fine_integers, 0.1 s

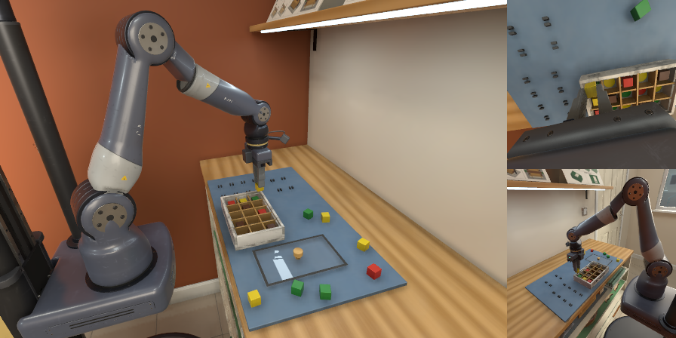R 466 163 98, 1 0 -100, 9 -100 0, 21. Base. Camera 250 -600 509, 23 88 -42, 96 -27 -5
46554,16349,9785,-31359,-1417,-123,2106,0,0,0

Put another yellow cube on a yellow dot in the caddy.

45378,13635,9533,-31397,-459,-115,1925,3,-2,-5
